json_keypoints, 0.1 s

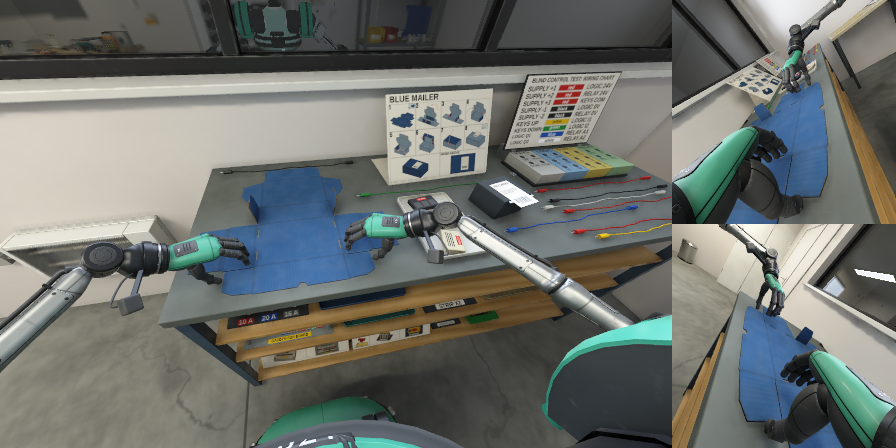R 455 -165 28, 14 29 -95, 40 86 32, 62, tips 15 8 124, 21 85 126, 4 85 125, -12 86 122, -28 88 110. L 458 165 28, 13 -29 -95, -37 87 -32, 62, tips 15 -8 125, 21 -85 126, 4 -85 125, -12 -86 122, -27 -88 110. Base. Head -12 41. Camera 116 -17 497, 68 -15 -72, -20 -98 2
{"right": {"points": [438.4, -200.7, 141.1, 438.4, -200.7, 14.2, 470.9, -130.0, 40.9], "thumb": [15.1, 7.9, 124.3], "index": [21.0, 85.2, 125.6], "middle": [4.1, 85.1, 125.0], "ring": [-12.4, 86.2, 121.7], "little": [-27.9, 87.5, 109.6]}, "left": {"points": [442.1, 200.7, 141.2, 442.5, 201.1, 14.4, 472.6, 129.6, 40.8], "thumb": [14.6, -8.3, 124.5], "index": [20.9, -85.5, 125.6], "middle": [4.1, -85.1, 125.3], "ring": [-12.4, -85.8, 121.6], "little": [-27.1, -87.5, 109.6]}, "base": [0.0, 0.0, 0.000], "head": [-0.201, 0.720]}

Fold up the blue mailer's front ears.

{"right": {"points": [438.8, -192.4, 141.6, 439.0, -192.2, 14.6, 471.7, -121.2, 41.8], "thumb": [14.9, 8.2, 124.4], "middle": [4.1, 85.1, 124.8], "ring": [-12.5, 85.5, 121.7], "little": [-27.9, 87.4, 109.7]}, "left": {"points": [441.4, 192.3, 141.8, 442.1, 192.5, 14.9, 472.2, 120.8, 41.6], "thumb": [15.5, -8.1, 124.7], "index": [20.9, -85.6, 125.6], "middle": [4.1, -85.1, 125.8], "ring": [-12.4, -85.7, 121.6], "little": [-27.0, -87.4, 109.7]}, "base": [-0.1, 0.0, 0.000]}
